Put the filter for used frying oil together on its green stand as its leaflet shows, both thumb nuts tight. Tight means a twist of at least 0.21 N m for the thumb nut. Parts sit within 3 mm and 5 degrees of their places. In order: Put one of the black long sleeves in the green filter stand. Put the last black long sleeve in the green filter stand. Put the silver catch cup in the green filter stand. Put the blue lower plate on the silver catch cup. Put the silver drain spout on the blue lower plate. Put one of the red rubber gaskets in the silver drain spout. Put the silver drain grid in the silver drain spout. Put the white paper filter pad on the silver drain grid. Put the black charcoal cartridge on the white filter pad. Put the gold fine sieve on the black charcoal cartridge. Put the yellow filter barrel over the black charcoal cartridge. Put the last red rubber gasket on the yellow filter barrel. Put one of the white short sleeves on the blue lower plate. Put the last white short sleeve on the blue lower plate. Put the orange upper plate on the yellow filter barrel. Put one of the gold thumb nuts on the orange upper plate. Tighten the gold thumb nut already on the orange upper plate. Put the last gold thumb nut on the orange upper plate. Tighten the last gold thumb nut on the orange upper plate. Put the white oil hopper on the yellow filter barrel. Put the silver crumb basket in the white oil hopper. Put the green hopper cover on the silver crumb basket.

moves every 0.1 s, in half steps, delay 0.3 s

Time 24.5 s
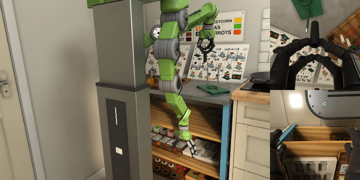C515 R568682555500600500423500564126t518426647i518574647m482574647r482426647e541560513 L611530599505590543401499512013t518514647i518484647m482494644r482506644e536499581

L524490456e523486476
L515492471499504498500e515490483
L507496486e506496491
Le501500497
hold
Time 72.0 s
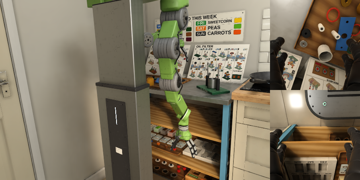C515 R568682555500600500423500564126t518426647i518574647m482574647r482426647e542559514 L579550654498600504404497526126t519572647i518428647m482428647r482572647e516509615

L483508506503500501500t500486500i500511500m500511500r500488500
L470514512506500501500i500511500m500511500r500488500
L460518519507500500500t500494499i500510499m500510499r500489499
L450524523508498502500t500496500i500510500m500510500r500489500
L445528526508498502500t500496500i500511500m500511500r500489500
Re500498500 L442532528509500503500t500495500i500512500m500512500r500488500e468552495
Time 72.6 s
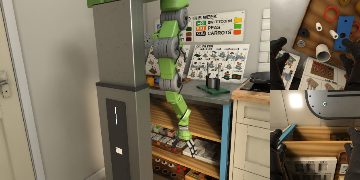C515 R568682555500600500423500564126t518426647i518574647m482574647r482426647e542559514 L576551656498600506404496526107t519560647i518437647m482437647r482562647e514511614

L440530529509500503500t500493500i500511500m500511500r500489500
L439532527509500503500t500492500i500504500m500504500r500495500
L439530527511498502500t500492500i500504500m500505500r500496500
L441532526511498502500i500501500m500501500r500499500
L442530528511500502500t500495500i500515498m500515498r500485498
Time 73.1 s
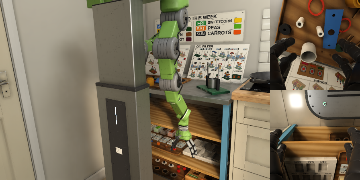C515 R568682555500600500423500564126t518426647i518574647m482574647r482426647e542559514 L563558662497599513403493525086t519554646i518452647m482452647r482547647e505522613

L440532529509500503500t500501500i500502500m500502500r500499500
L440530529509500503500t500498500i500499500r500502500
L447532525511498502500
L455536519510498501500
L468538513
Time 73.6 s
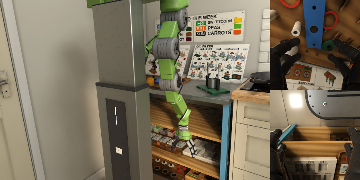C515 R568682555500600500423500564126t518426647i518574647m482574647r482426647e542559515 L547567671495597522404489524064t519544647i518464646m482463646r482536646e496533610

L483534506504500502500
L494522502
hold
hold
hold
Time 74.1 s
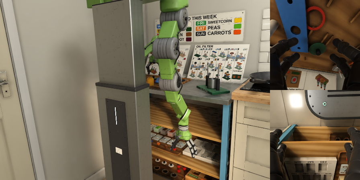C515 R567682555500600500423500564126t518426647i518574647m482574647r482426647e542559515 L537576676493596528403487522068t519543646i518458647m482459647r482542646e490540607

L502514499
L502530499
L502532499
L500526500
L500520500
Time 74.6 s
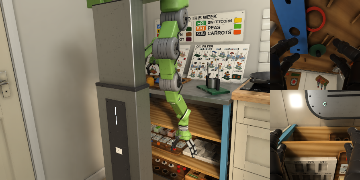C515 R568682555500600500423500564126t518426647i518574647m482574647r482426647e542559515 L537578676493596528404486522068t519543646i518458647m482459647r482542646e490541606

L499516498
L499508498
L497502499
L489498502
L481498503
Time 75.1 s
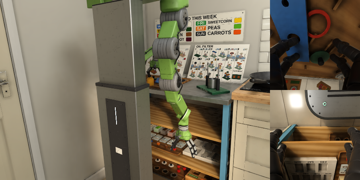C515 R568682555500600500423500564126t518426647i518574647m482574647r482426647e542559515 L537585676493596528404486522068t519543646i518458647m482459647r482542646e489544606

L476498504
L474498505
L474498505
L476498504i500502500
hold
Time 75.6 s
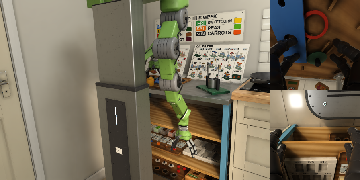C515 R568682555500600500423500564126t518426647i518574647m482574647r482426647e542559515 L534586677493596528404486522070t519543646i518457647m482459647r482542646e488544605

L493498500i500505500
L500484500i500505500
L505472497497498499500
L521476481484498498500i500502500
L534488464471498500500i500499500
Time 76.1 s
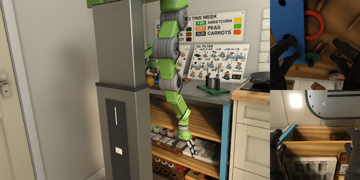C515 R568682555500600500423500564126t518426647i518574647m482574647r482426647e542559515 L530585678493596528403486522071t519543646i518456646m482459647r482542646e486545604

L539494458464496500500
L537494462466496498500
L523496476477498498500i500499500
L508496490490500499500
L498498497
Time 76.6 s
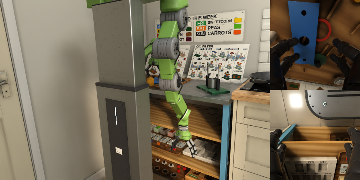C515 R567682555500600500423500564126t518426647i518574647m482574647r482426647e542559515 L536581672493599512403490522067t519542646i518459646m482459647r482542646e490538609

hold
L499500503
L510496522504504502500
L519498540508508505500
L519512540510508505500
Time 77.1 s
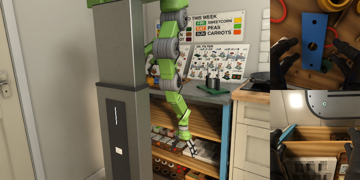C515 R567682555500600500423500564126t518426647i518574647m482574647r482426647e542559515 L539581668493600502403493522068t519542646i518459646m482459647r482542646e493534611

L514528529509506503500
L504530514506504501500
L499524506
L496522500
L497520499
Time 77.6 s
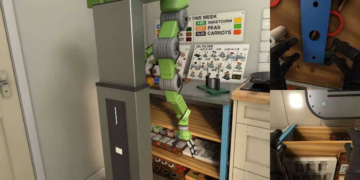C515 R568682555500600500423500564126t518426647i518574647m482574647r482426647e542559515 L543583676490599507404489526068t519542646i518459646m482459647r482542646e497535616

L497512499
hold
Lt500494500i500506500m500506500r500494500
Lt500489500i500511500m500511500r500489500
Lt500488500i500512500m500512500r500488500
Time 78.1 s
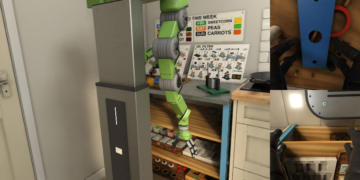C515 R567682555500600500423500564126t518426647i518574647m482574647r482426647e542559515 L543588677490599508404488527068t519542646i518459646m482459647r482542646e497538616

Lt500497500i500502500m500501499r500496500
Lt500493498i500512497m500511497r500489498
Lt500484496i500525494m500525493r500477495
Lt500477493i500534489m500533489r500468491
Li500532490
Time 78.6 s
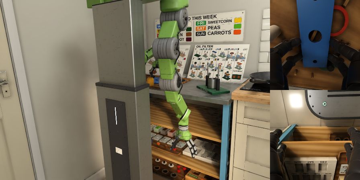C515 R568682555500600500423500564126t518426647i518574647m482574647r482426647e542559515 L542588678490599509404488527054t519535647i518465647m482465647r482536646e497538616

Lm500530490
hold
hold
L499498498
L499494498
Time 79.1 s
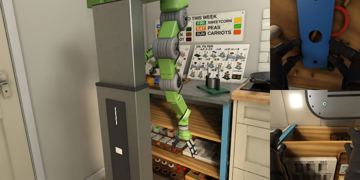C515 R568682555500600500423500564126t518426647i518574647m482574647r482426647e542559515 L542588678490599509404488527052t519534646i518467646m482467646r482535646e497538616

L499484498
L499476498
L499480498
hold
hold
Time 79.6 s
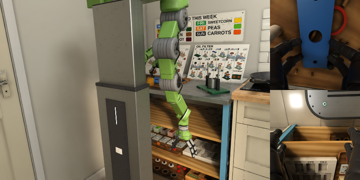C515 R568682555500600500423500564126t518426647i518574647m482574647r482426647e542559515 L542587678490599508404488527052t519534646i518466646m482467646r482535646e497538616

L499498498
hold
L499494498
L499486498
L501464497
L506442494e509474506
L524416482500498500500e519458507
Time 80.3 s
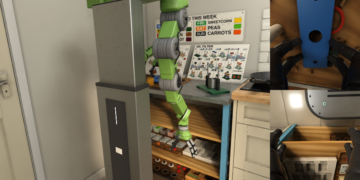C515 R568682555500600500423500564126t518426647i518574647m482574647r482426647e542559515 L542585677490599508404488527052t519534646i518466646m482467646r482535646e497536616

Re499504498 L543402467497494499500
L566410450497490499500
L582426440496488498500
L592436433497486495500
L593442430497486495500
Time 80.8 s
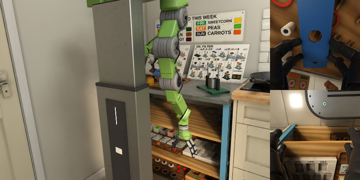C515 R568681555500600500423500564126t518426647i518574647m482574647r482426647e542558515 L547569674491599508404489525052t519534646i518466646m482467646r482535646e500528617

L595446429495486496500e557452492
L594446427495486496500
L593450423497486495500e558460486
L590454418498486494500e556464480
L586462411497486495500
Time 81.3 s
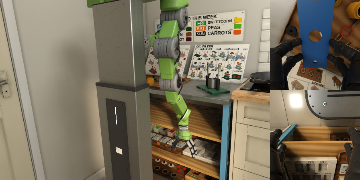C515 R568682555500600500423500564126t518426647i518574647m482574647r482426647e542559514 L570553657492600505401492514052t519534646i518466646m482467646r482535646e513512615

L582468406497486495500e554472472
L577478402498486494500e550484467
L572484398497486492500e545488463
L569488393497486492500e545494459
L565494391497486492500e546498456
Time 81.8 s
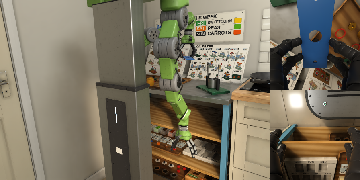C515 R568682555500600500423500564126t518426647i518574647m482574647r482426647e542559514 L594542636495600502400495501052t519534646i518466646m482467646r482535646e528501610

Re502498503 L563498388498486494500e543496453
L559502393498486494500
L547518417498488494500
L528534448498492494500
L511528476
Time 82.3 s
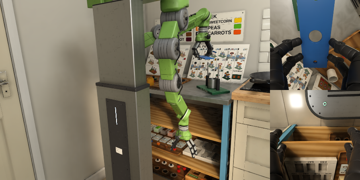C515 R568682555500600500423500564126t518426647i518574647m482574647r482426647e542559514 L613540608499600500401499488052t519534646i518466646m482467646r482535646e540499599

L501510494
hold
L497498502499500498500
hold
L497504499
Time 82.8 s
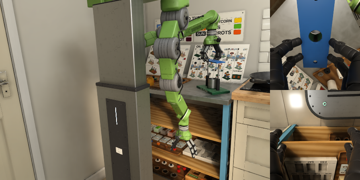C515 R568682555500600500423500564126t518426647i518574647m482574647r482426647e542559514 L621545595501600500402501482052t519534646i518466646m482467646r482535646e545500593

L496508500
L494510502
L497506502
L497506499
L497506499
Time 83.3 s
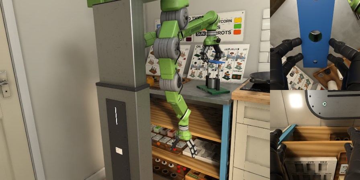C515 R568682555500600500423500564126t518426647i518574647m482574647r482426647e542559514 L621546596502600499402502482052t519534646i518466646m482467646r482535646e544501593

L497508499
L496508500
L496504500
hold
Lm500530492
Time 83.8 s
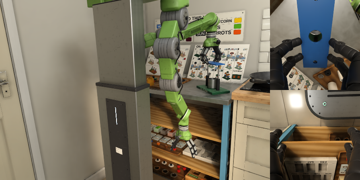C515 R568682555500600500423500564126t518426647i518574647m482574647r482426647e542559514 L621548596502600499402502482052t519534646i518466646m482467646r482535646e544503593

L497498499
hold
L497518499
L497546499
L496570500
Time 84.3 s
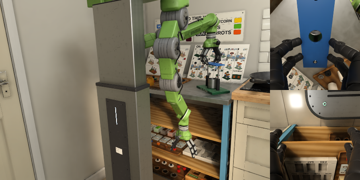C515 R568682555500600500423500564126t518426647i518574647m482574647r482426647e542559514 L620550596502600499402502482052t519534646i518466646m482467646r482535646e544504593

Re500498500 L497576499e496554500
L497568499
L497552499
L496528498
hold
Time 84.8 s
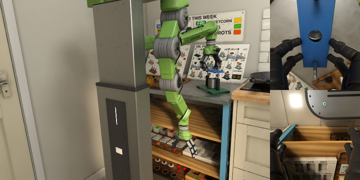C515 R568682555500600500423500564126t518426647i518574647m482574647r482426647e542559514 L620560596501600499402501482052t519534646i518466646m482467646r482535646e543512593

L497498499
hold
hold
hold
hold
